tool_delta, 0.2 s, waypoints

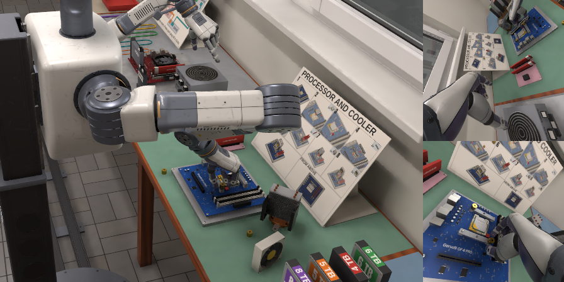R 112 958 1204, 0 100 -2, 98 1 21, 11, tips 15 28 124, 15 66 126, 6 43 74, -10 40 66, -21 39 60. L 47 766 1637, 25 94 23, -68 0 73, 65, tips 15 7 124, 15 -101 125, 6 -44 74, -10 -40 66, -21 -39 60. Camera 1008, 5 56 83, 100 -8 0

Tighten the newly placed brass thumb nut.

R499501500499501470499t500500500i500500500m500500500r500500500l500500500 L500499500500500500499t500500500m500500499r500500500l500500500
